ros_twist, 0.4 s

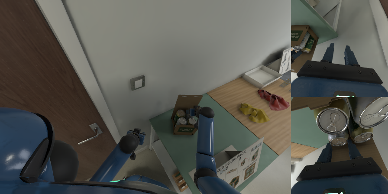R 658 -172 184, 55 15 -82, -25 97 1, 51. L 370 141 226, 58 0 -82, 0 100 0, 36. Base. Camera 105 22 918, 62 19 -76, 29 -96 0

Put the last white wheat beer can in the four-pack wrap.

right_twist: {linear: {x: 0.000, y: 0.000, z: 0.003}, angular: {x: 0.00, y: 0.00, z: 0.00}}
right_gripper: {position: 0.061}
left_twist: {linear: {x: 0.000, y: 0.000, z: 0.000}, angular: {x: 0.00, y: 0.00, z: 0.00}}
left_gripper: {position: 0.036}
cmd_vel: {linear: {x: 0.000, y: 0.000}, angular: {z: 0.000}}
